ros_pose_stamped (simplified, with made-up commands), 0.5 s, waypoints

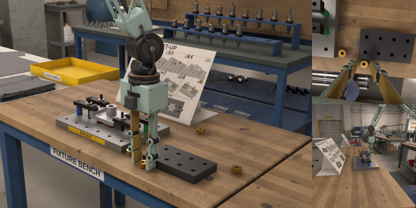R 703 -264 880, -1 0 -100, -5 -100 0, 48. Camera -124 -1056 1436, 70 63 -32, 67 -74 1
pose: {position: {x: 0.7026, y: -0.2638, z: 0.8802}, orientation: {x: -1.000, y: 0.024, z: 0.004, w: 0.000}}
gripper: {position: 0.0478}

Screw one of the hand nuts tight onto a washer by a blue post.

pose: {position: {x: 0.7024, y: -0.2638, z: 0.8785}, orientation: {x: -1.000, y: 0.024, z: 0.001, w: 0.000}}
gripper: {position: 0.0078}
